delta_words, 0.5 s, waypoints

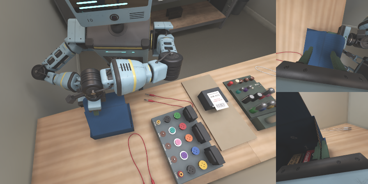R -290 682 244, 21 12 -97, -98 -1 -21, 2. L -217 557 249, -24 97 0, -20 -5 98, 59. Base. Camera 795, -3 86 50, 100 3 0

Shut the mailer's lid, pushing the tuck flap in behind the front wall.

R up 1 tipaway 0 close 2 L left 1 down 52 away 9 tipnear 4 tipright 1 close 19 B500500500
